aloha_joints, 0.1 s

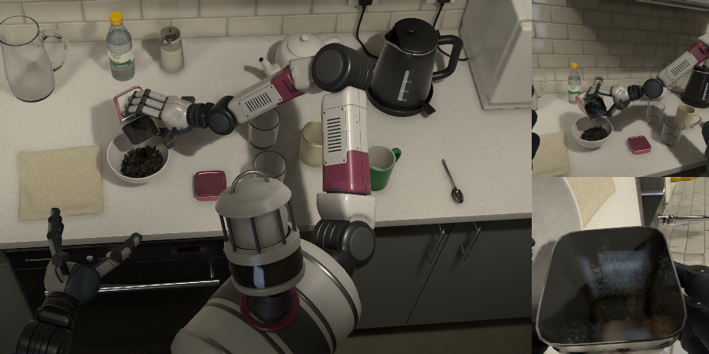R joints 139 44 15 110 -39 23 -23, 673 -274 138, 84 37 -40, 36 17 92, 68, tips 0 -47 145, 23 39 147, 0 39 147, -23 39 147. L joints 145 78 64 144 -67 -10 93, 403 92 385, 43 -90 -7, -90 -44 2, 126, tips 0 76 145, 23 -74 147, 0 -74 147, -23 -74 147. Torso joints 216. Camera -253 515 1695, 32 -46 -83, -77 -63 5
[2.527, 1.370, 1.120, 2.509, -1.164, -0.182, 1.617, 1.00, 0.000, 0.076, 0.145, 0.023, -0.074, 0.147, 0.000, -0.074, 0.147, -0.023, -0.074, 0.147, 2.427, 0.771, 0.264, 1.925, -0.672, 0.405, -0.396, 0.54, 0.000, -0.047, 0.145, 0.023, 0.039, 0.147, 0.000, 0.039, 0.147, -0.023, 0.039, 0.147, 0.216]

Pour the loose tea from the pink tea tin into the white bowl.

[2.525, 1.372, 1.121, 2.509, -1.161, -0.183, 1.613, 1.00, 0.000, 0.076, 0.145, 0.023, -0.074, 0.147, 0.000, -0.074, 0.147, -0.023, -0.074, 0.147, 2.419, 0.827, 0.314, 1.882, -0.646, 0.286, -0.295, 0.42, 0.000, -0.026, 0.142, 0.023, 0.028, 0.146, 0.000, 0.028, 0.146, -0.023, 0.027, 0.146, 0.216]
